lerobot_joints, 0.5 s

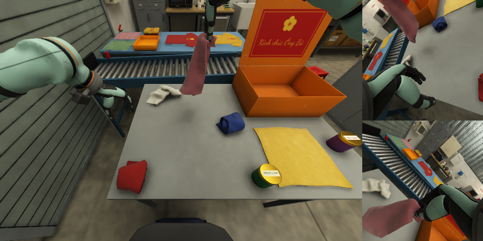R joints 124 47 -71 73 109 -103 86, 649 -81 353, 6 -1 -100, 100 0 6, 0, tips 11 30 104, 18 42 105, 4 44 107. L joints 87 81 -55 117 118 -86 44, 496 208 171, -16 13 -98, -75 63 20, 44, tips 12 -11 104, 18 -67 105, 3 -68 106. Torso joints 149. Base. Head 0 36. Camera 212 1 474, 64 0 -77, 0 -100 0
{"right_j1.pos": 123.8, "right_j2.pos": 47.3, "right_j3.pos": -70.7, "right_j4.pos": 73.2, "right_j5.pos": 108.9, "right_j6.pos": -103.0, "right_j7.pos": 85.5, "right_grip.pos": 1, "right_thumb_x.pos": 10.7, "right_thumb_y.pos": 30.3, "right_thumb_z.pos": 104.4, "right_index_x.pos": 17.6, "right_index_y.pos": 42.2, "right_index_z.pos": 104.7, "right_middle_x.pos": 3.9, "right_middle_y.pos": 44.4, "right_middle_z.pos": 106.8, "left_j1.pos": 86.9, "left_j2.pos": 80.7, "left_j3.pos": -55.2, "left_j4.pos": 116.9, "left_j5.pos": 118.5, "left_j6.pos": -86.2, "left_j7.pos": 44.0, "left_grip.pos": 54, "left_thumb_x.pos": 12.4, "left_thumb_y.pos": -11.1, "left_thumb_z.pos": 104.3, "left_index_x.pos": 17.7, "left_index_y.pos": -67.0, "left_index_z.pos": 105.0, "left_middle_x.pos": 3.1, "left_middle_y.pos": -67.8, "left_middle_z.pos": 105.5, "t1.pos": 149.3, "forward.pos": 0.0, "left.pos": 0.0, "turn_left.pos": 0.0, "pan.pos": 0.1, "tilt.pos": 35.6}

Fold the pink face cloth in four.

{"right_j1.pos": 127.9, "right_j2.pos": 53.3, "right_j3.pos": -72.7, "right_j4.pos": 91.1, "right_j5.pos": 116.1, "right_j6.pos": -107.7, "right_j7.pos": 100.8, "right_grip.pos": 0, "right_thumb_x.pos": 19.0, "right_thumb_y.pos": 70.1, "right_thumb_z.pos": 79.2, "right_index_x.pos": 15.7, "right_index_y.pos": 18.2, "right_index_z.pos": 89.1, "right_middle_x.pos": 4.4, "right_middle_y.pos": 26.4, "right_middle_z.pos": 96.0, "left_j1.pos": 86.9, "left_j2.pos": 80.7, "left_j3.pos": -55.2, "left_j4.pos": 116.9, "left_j5.pos": 118.5, "left_j6.pos": -86.2, "left_j7.pos": 44.0, "left_grip.pos": 55, "left_thumb_x.pos": 12.3, "left_thumb_y.pos": -10.7, "left_thumb_z.pos": 104.3, "left_index_x.pos": 17.7, "left_index_y.pos": -67.2, "left_index_z.pos": 105.0, "left_middle_x.pos": 3.2, "left_middle_y.pos": -67.1, "left_middle_z.pos": 105.1, "t1.pos": 149.4, "forward.pos": 0.0, "left.pos": 0.0, "turn_left.pos": 0.0, "pan.pos": 0.1, "tilt.pos": 35.6}
